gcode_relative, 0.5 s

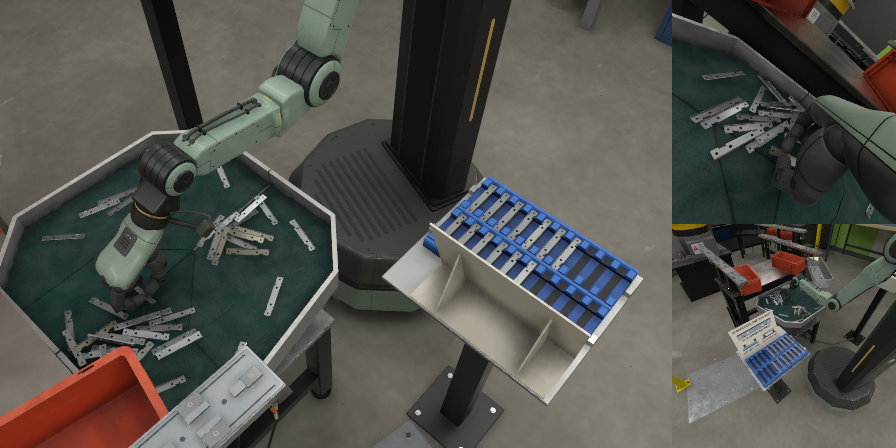R 683 269 7, 3 1 -100, 94 33 4, 0, tips 22 43 129, 25 65 129, 8 54 75, -14 52 68. Base. Camera 620 923 1010, -26 -52 -81, -89 45 -1

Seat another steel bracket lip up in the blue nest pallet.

G91 G1 X-0.2 Y0.4 Z-9.4
M100 (thumb) -0.8 -7.3 3.7
M100 (index) -0.1 3.4 0.4
